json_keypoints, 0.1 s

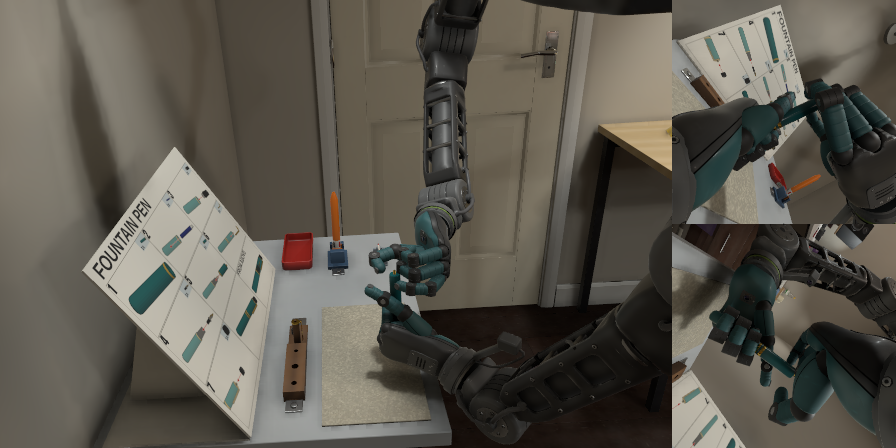R 249 -4 153, 88 47 -1, -47 88 -3, 22, tips 16 22 106, 17 73 108, 6 44 76, -10 40 66. L 228 -60 94, 11 -96 26, -99 -14 -7, 0, tips 65 -96 79, 23 -46 57, 5 -44 52, -12 -42 47. Base. Camera 309 643 559, 0 -90 -44, -100 3 -6
{"right": {"points": [142.7, -60.0, 154.4, 258.4, -22.0, 153.8, 238.8, 14.8, 152.7], "thumb": [16.4, 21.5, 106.2], "index": [16.5, 72.6, 107.7], "middle": [6.2, 44.0, 75.7], "ring": [-9.9, 40.1, 66.1]}, "left": {"points": [214.4, 55.5, 63.2, 218.3, -60.9, 93.7, 238.0, -58.2, 95.0], "thumb": [65.3, -96.0, 78.8], "index": [22.7, -46.1, 57.3], "middle": [5.3, -44.5, 52.0], "ring": [-12.2, -42.2, 46.7]}, "base": [0.0, 0.0, 0.000]}

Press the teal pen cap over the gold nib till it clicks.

{"right": {"points": [144.0, -56.1, 185.3, 259.8, -20.2, 181.5, 244.8, 11.2, 181.3], "thumb": [17.4, 26.5, 106.2], "index": [17.5, 67.6, 107.6], "middle": [6.2, 43.5, 75.6], "ring": [-9.9, 40.1, 66.2]}, "left": {"points": [212.7, 53.6, 64.8, 216.9, -63.1, 94.2, 236.7, -60.3, 95.7], "thumb": [64.5, -95.2, 79.8], "index": [22.7, -49.0, 55.3], "middle": [5.1, -48.9, 52.1], "ring": [-12.5, -45.2, 45.9]}, "base": [0.0, 0.1, 0.000]}
